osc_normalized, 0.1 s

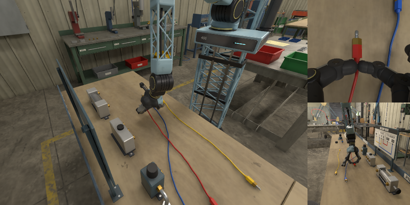R 617 -135 905, -12 -48 -87, -99 15 5, 0, tips 0 -14 159, 30 94 177, 0 7 162, -30 105 172. Base. Camera 1070 328 1439, -60 -53 -60, -66 75 -1

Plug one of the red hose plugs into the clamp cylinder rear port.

[-0.003, -0.032, 0.037, 0.038, -0.052, 0.084, 1.00, 0.000, 0.012, -0.008, 0.000, 0.000, 0.000, 0.000, -0.018, -0.018, 0.000, 0.000, 0.000, 0.000, 0.000, 0.000]
